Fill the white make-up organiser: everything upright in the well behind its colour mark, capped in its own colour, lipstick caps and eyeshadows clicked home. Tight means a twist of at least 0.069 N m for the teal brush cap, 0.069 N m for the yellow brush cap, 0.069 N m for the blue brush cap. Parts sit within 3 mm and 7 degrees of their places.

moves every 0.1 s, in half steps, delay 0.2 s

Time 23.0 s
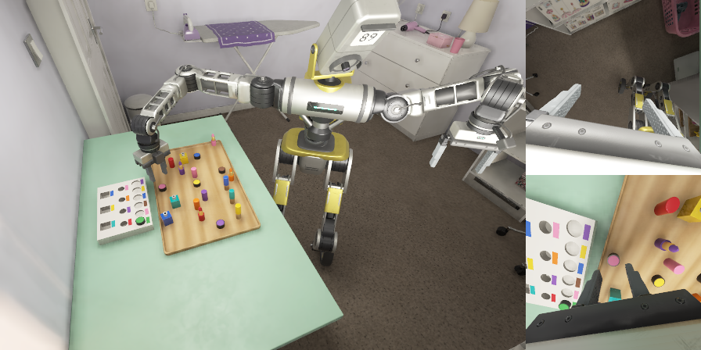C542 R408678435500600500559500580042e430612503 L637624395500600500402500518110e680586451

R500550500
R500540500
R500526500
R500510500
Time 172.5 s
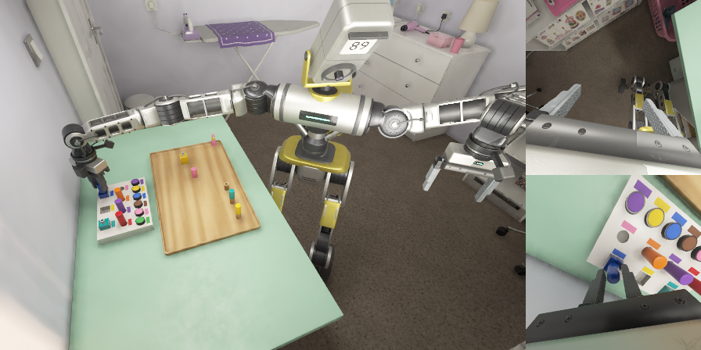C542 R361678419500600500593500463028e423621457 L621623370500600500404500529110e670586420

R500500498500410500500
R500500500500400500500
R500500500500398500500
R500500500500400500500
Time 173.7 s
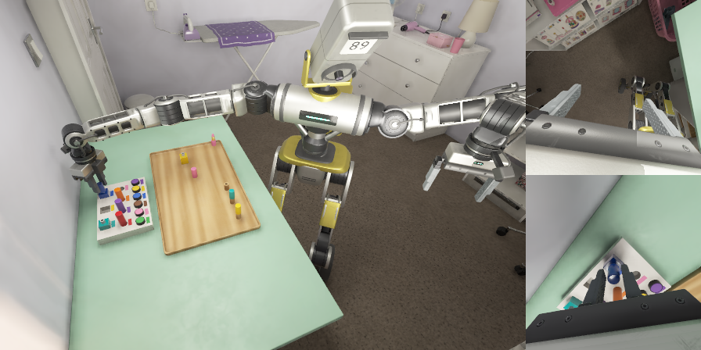C542 R361678419500600500508500600028e423620456 L621623370500600500404500529110e670586420

R500500500500490500500
hold
R500500500500500500488
hold
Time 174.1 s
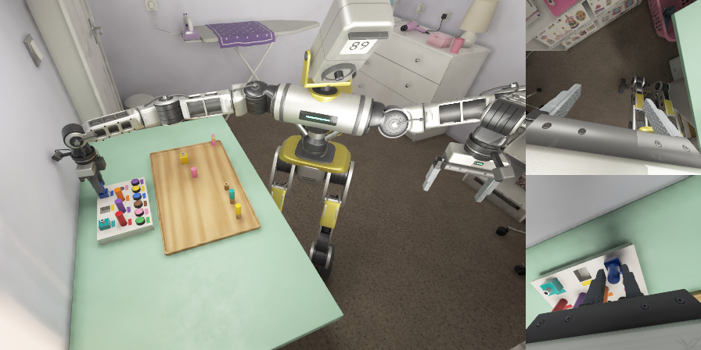C542 R361678419500600500472500596028e423620456 L621623370500600500404500529110e670586420

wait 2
R500502500
hold
R500504500500522500500
R500504500500562500500
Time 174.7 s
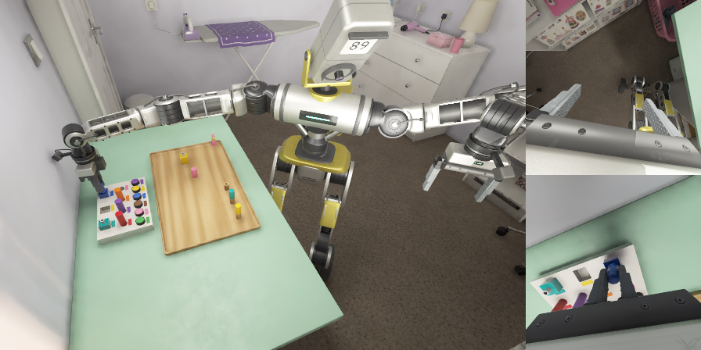C542 R361678420500600500472500596019e423620456 L621623370500600500404500529110e670586420

R500504500500590500500
R500504500500600500500
R500504500500602500500
R500504498500602500500
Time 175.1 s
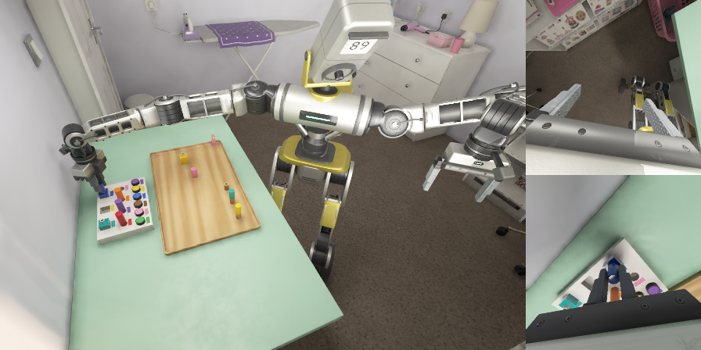C542 R361678420500600500519500598019e423620456 L621623370500600500404500529110e670586420

R500504498498602500500
R500504498498602500500
R500502498500602500500
R498502498500602500500
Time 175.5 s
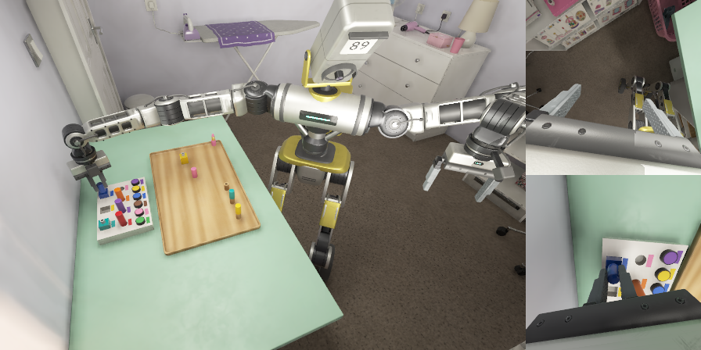C542 R361678420500600500580500559019e423620456 L621623370500600500404500529110e670586420

R498502498498602500500
R498502498498602500500
R498502498500578500500
R498502498500538502500
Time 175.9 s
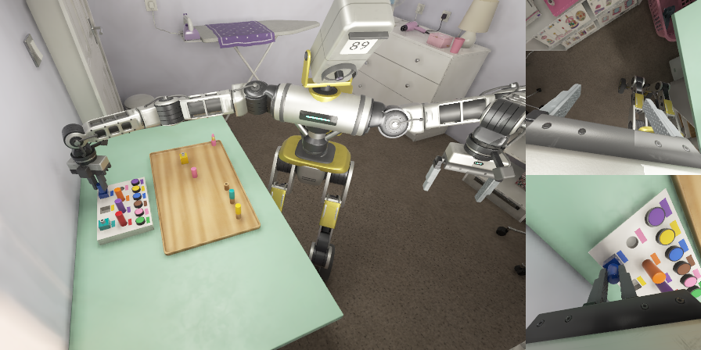C542 R361679420500600500599500489019e423621456 L621623370500600500404500529110e670586420

R498502500500510502500
hold
hold
R498502498500500500509
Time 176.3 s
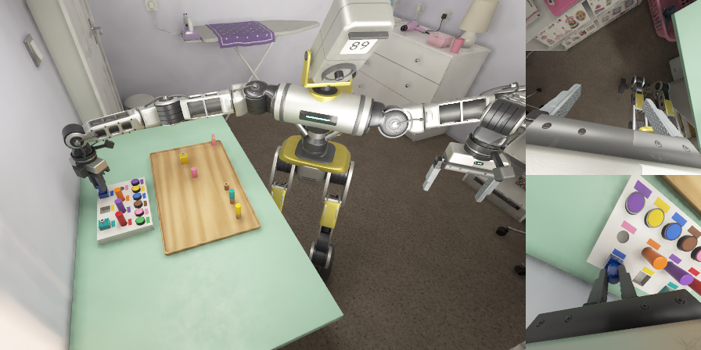C542 R361679420500600500593500463019e423621456 L621623370500600500404500529110e670586420

hold
hold
R500498502
R500498502500476502500
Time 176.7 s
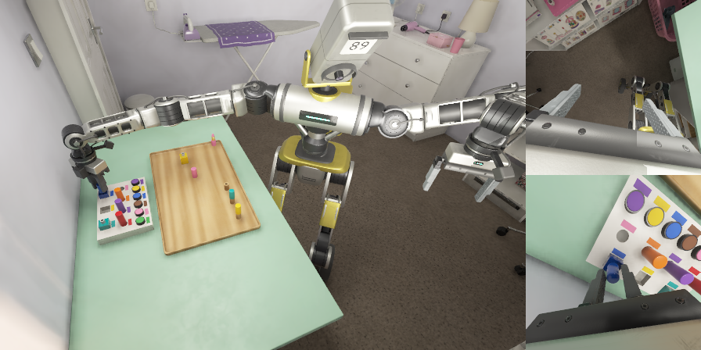C542 R361679419501600500593500463028e423621455 L621623370500600500404500529110e670586420

R500500502500438500500
R500500500500410500500
R500500498500400500500
R500500500500398500500
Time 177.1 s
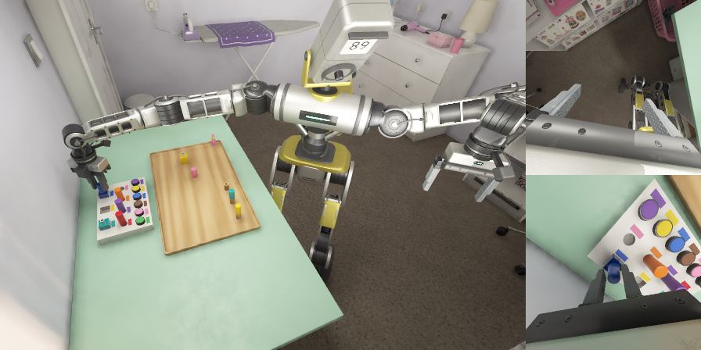C542 R361679420500600500600500491028e423621456 L621623370500600500404500529110e670586420

R500500500500398500500
R500500500500398500500
R500500500500400500500
R500500500500400500500
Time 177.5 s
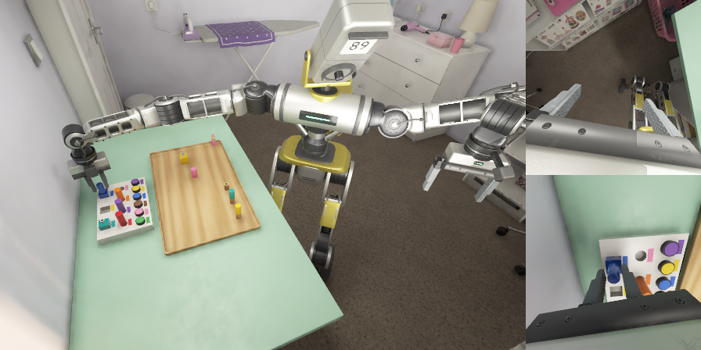C542 R361679419500600500579500562028e423621456 L621623370500600500404500529110e670586420

R500500500500398500500
R500500500500398500500
R500500500500400500500
R500500500500422500500
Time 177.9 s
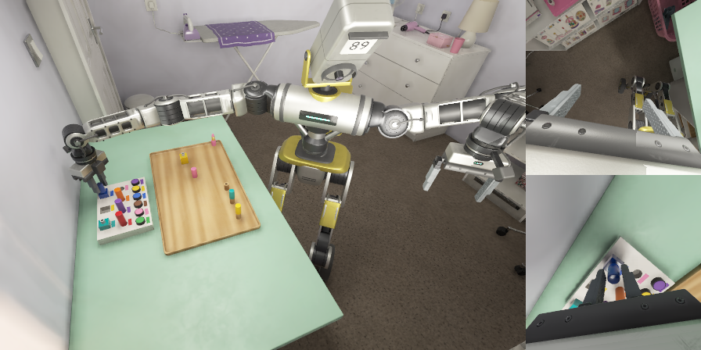C542 R361679419500600500516500599028e423620457 L621623370500600500404500529110e670586420

R500500500500460500500
hold
hold
R500500500500502500488
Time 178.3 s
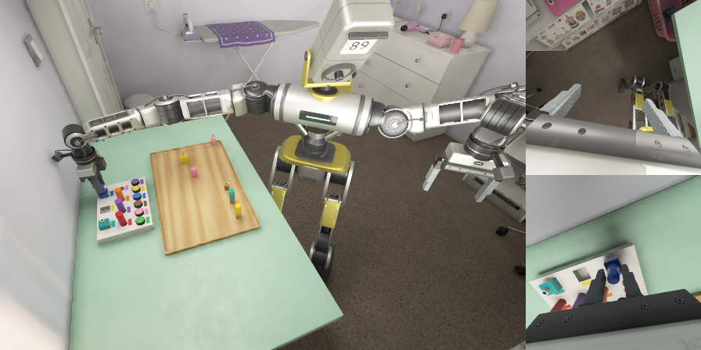C542 R361679419500600500471500596028e423620457 L621623370500600500404500529110e670586420

hold
R500500500500500500500
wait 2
R500502500
R500504500500522500500
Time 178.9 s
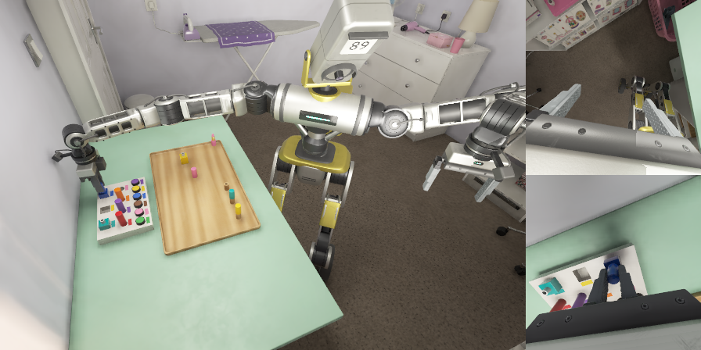C542 R361679419500600500471500596019e423620457 L621623370500600500404500529110e670586420

R500504500500562500500
R500504500500590498500
R500504500500600498500
R500502500500602500500
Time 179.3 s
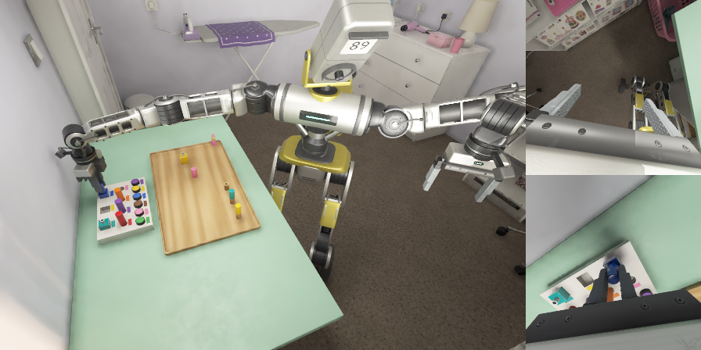C542 R361679419500600500500500600019e423620456 L621623370500600500404500529110e670586420

R500502500500604500500
R500502500500602500500
R500502500500602500500
R500502498500602500500
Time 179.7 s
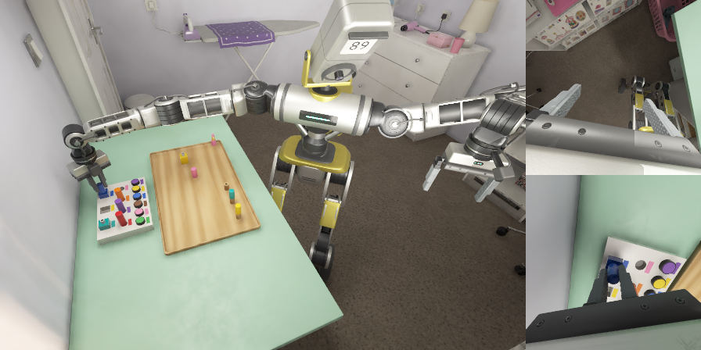C542 R361679420500600500568500573019e423621456 L621623370500600500404500529110e670586420

R500502498500602500500
R500502498500600500500
R500502498500600500500
R498502498500578500500
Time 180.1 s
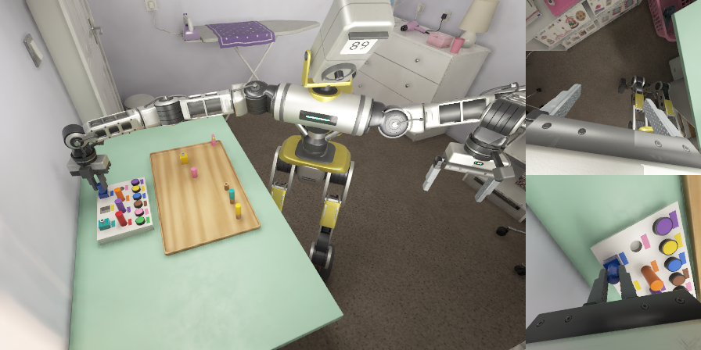C542 R361679420500600500600500507019e423621456 L621623370500600500404500529110e670586420

R498502498500540500500
hold
hold
R498502500498498502510
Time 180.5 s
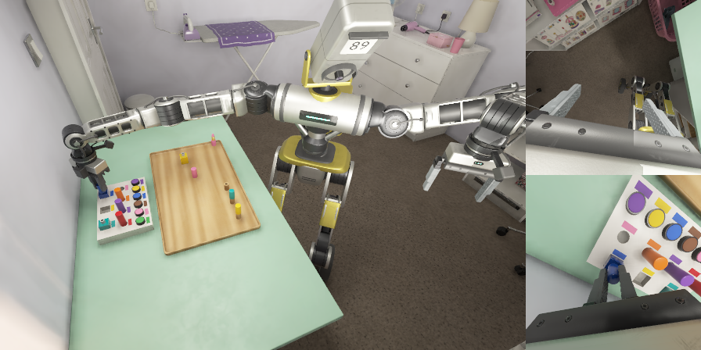C542 R361679420501600501593500463019e423621455 L621623370500600500404500529110e670586420

R498500500498498502509
hold
R500500500500500500500
R500500500500494500500
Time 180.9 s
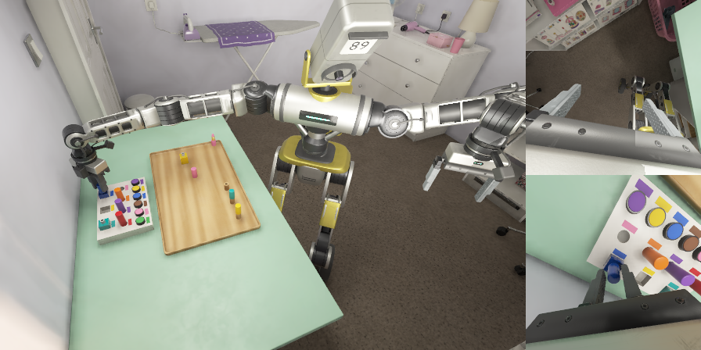C542 R361679419500600500593500463028e423621456 L621623370500600500404500529110e670586420

R500500500500458500500
R500500500500420500500
R500500500500402500500
R500500500500398500500
R500500500500396500500
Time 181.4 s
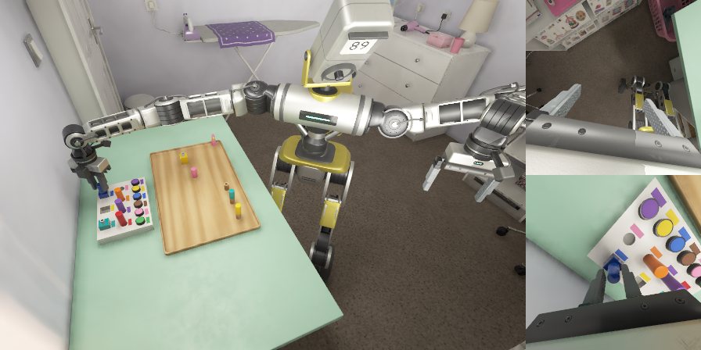C542 R361679419500600500600500492028e423621456 L621623370500600500404500529110e670586420

R500500500500396500500
R500500500500398500500
R500500500500398500500
R500500500500398500500
